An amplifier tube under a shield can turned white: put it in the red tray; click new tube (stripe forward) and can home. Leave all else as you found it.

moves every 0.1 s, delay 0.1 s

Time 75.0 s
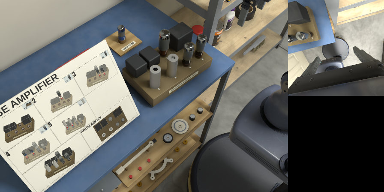C556 R588671454500600501570500571110e620587379

hold
B500505500
B501517500
B502532500
B503544500
B503551500
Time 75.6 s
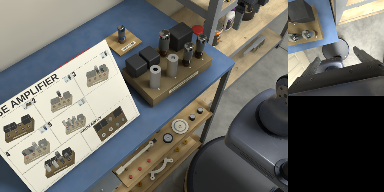C556 R581671448500600500570500571110e614587374

B503552500
B503546500
B502535499
B501519499
hold
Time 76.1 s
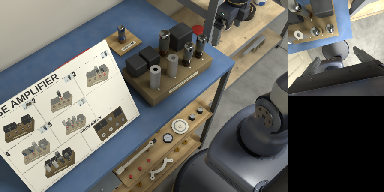C556 R563671431500600501570499571110e596587358

hold
hold
hold
R495501499500500500460
R488503498500501500460
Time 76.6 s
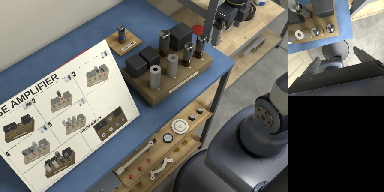C556 R563671431500600501571500571110e594587357

R476505496500502500460
R465507494500502500460
R457508492500503500468
R454509491500503500500
R453510491500503501500
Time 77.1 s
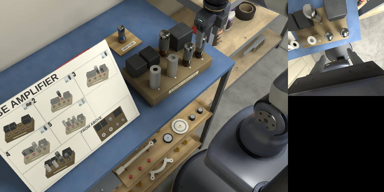C556 R545675428501600501573499568068e592587362

R453511492499503501500
R457513492499503501500
R465516493500503501500
R478515496
R491512499
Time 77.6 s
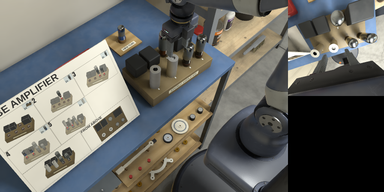C556 R522682424501600500577499564058e581588372

R498507500
hold
hold
hold
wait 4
R501506501
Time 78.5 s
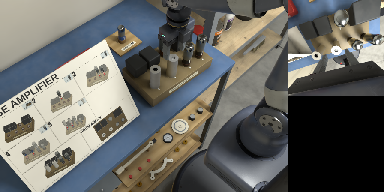C556 R521685424500600500577500564058e579588373

R501514502
R501524502
R500530502500501500500
R500526501
R501517501
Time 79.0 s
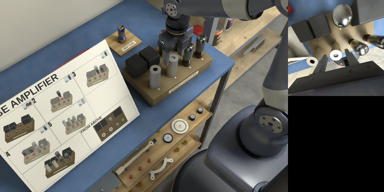C556 R521695425500600500577500563058e574590377

R501508500
hold
hold
R501500500500500500462
hold
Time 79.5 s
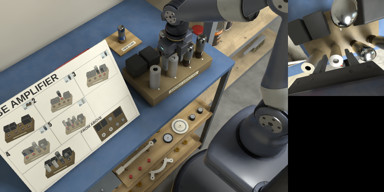C556 R521700425500600500577500563058e572591379

hold
hold
hold
hold
hold
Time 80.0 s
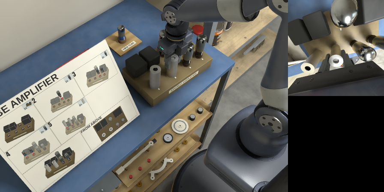C556 R521700425500600500577500563036e572591379

hold
R500493500
R500484500
R501473500
R501462500
R501456500
R499457501
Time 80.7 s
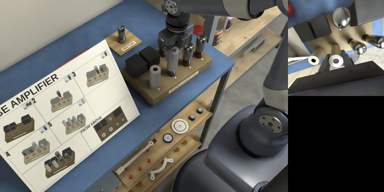C556 R521688425500600500577500563036e577589375

R492464505
R483473510
R471482517
R462487523
R460491529
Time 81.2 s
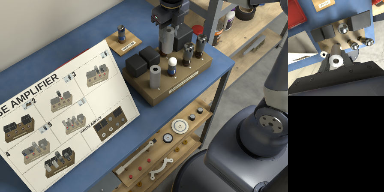C556 R514670429500600500578500563036e576589376

R463492533
R469493535
R475496534
R482510529
R487524524
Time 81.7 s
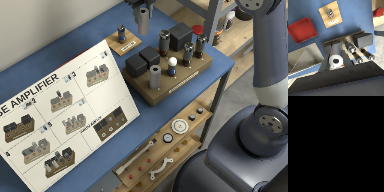C556 R495667447501600500578500563036e558598391

R491537517
R494546512
R497550507
R499549504
R500549502
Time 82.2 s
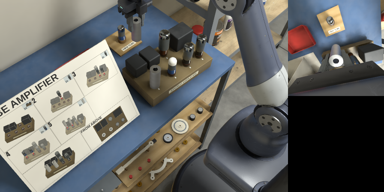C556 R489688456501600500578500563036e550607400

R500547501
R501537500
R501526500
R501517500
R501511500
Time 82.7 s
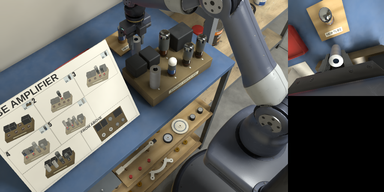C556 R489711457500600500577500563036e544613405

R501505499
hold
hold
R501501499500500500514
hold
